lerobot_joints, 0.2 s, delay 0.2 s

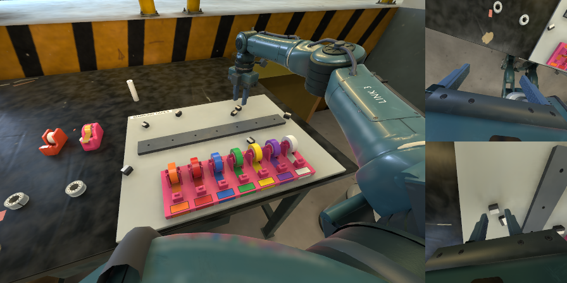R joints 97 31 -107 39 105 -87 -100, 622 -359 68, -1 0 -100, -96 -29 1, 37. L joints 12 127 19 114 -43 100 -150, 290 337 312, 0 0 -100, 0 -100 0, 110. Torso joints 267. Base. Head -22 45. Camera 105 -30 418, 66 -26 -70, -37 -93 0
{"right_j1.pos": 97.2, "right_j2.pos": 31.3, "right_j3.pos": -107.2, "right_j4.pos": 39.1, "right_j5.pos": 104.6, "right_j6.pos": -86.8, "right_j7.pos": -100.4, "right_grip.pos": 34, "left_j1.pos": 11.7, "left_j2.pos": 126.9, "left_j3.pos": 19.2, "left_j4.pos": 113.5, "left_j5.pos": -43.3, "left_j6.pos": 100.1, "left_j7.pos": -149.5, "left_grip.pos": 100, "t1.pos": 266.9, "forward.pos": 0.0, "left.pos": 0.0, "turn_left.pos": 0.0, "pan.pos": -21.8, "tilt.pos": 44.6}

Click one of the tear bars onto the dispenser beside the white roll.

{"right_j1.pos": 96.1, "right_j2.pos": 30.0, "right_j3.pos": -107.1, "right_j4.pos": 36.5, "right_j5.pos": 104.5, "right_j6.pos": -86.2, "right_j7.pos": -101.8, "right_grip.pos": 34, "left_j1.pos": 11.6, "left_j2.pos": 126.8, "left_j3.pos": 19.1, "left_j4.pos": 113.5, "left_j5.pos": -43.3, "left_j6.pos": 100.1, "left_j7.pos": -149.6, "left_grip.pos": 100, "t1.pos": 266.9, "forward.pos": -0.1, "left.pos": -0.1, "turn_left.pos": 0.0, "pan.pos": -21.8, "tilt.pos": 44.6}
